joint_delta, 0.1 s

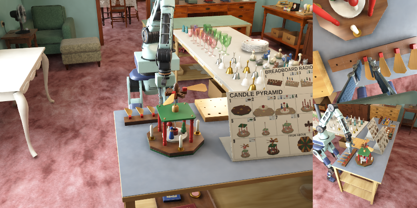R joints -16 34 -19 118 22 30 -20, 459 -4 79, 2 0 -100, 1 -100 0, 24. Torso joints 358. Base. Camera 1824 -276 794, -88 14 -45, 17 99 -2

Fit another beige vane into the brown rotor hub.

R511508511503509482490500 B500500500
